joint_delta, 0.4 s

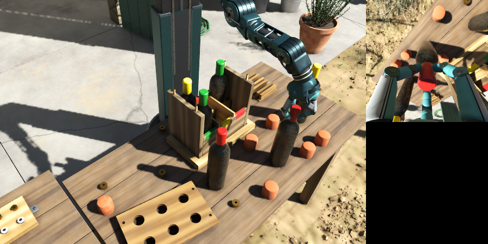R joints -1 51 45 20 -61 148, 692 48 271, -1 0 -100, -88 -48 0, 27, tips 0 -21 151, 18 11 151, -20 11 151. Torso joints 788. Base. Camera 1205 -656 1037, -62 32 -72, 46 89 0

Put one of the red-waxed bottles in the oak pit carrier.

R500506601485404537485t500521489i473485482m528484481 B500500500
